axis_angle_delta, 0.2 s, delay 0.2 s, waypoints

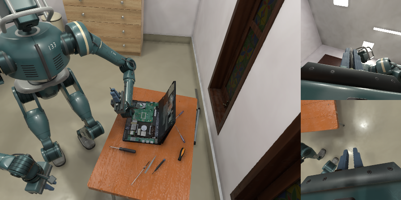R 522 -192 173, 6 20 -98, 74 -67 -10, 14. L 369 214 378, -1 -35 94, -81 55 20, 9. Base. Camera 1032 -117 1069, -53 46 -71, 61 79 5

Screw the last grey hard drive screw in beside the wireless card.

right position: 0.1 -8.3 -8.6; rotation: -0.96 0.25 0.17 9.2
left position: 0.0 0.0 0.0; rotation: 0.19 -0.19 0.96 0.2; gripper: 0.0
base: 0.0 0.0 0.0
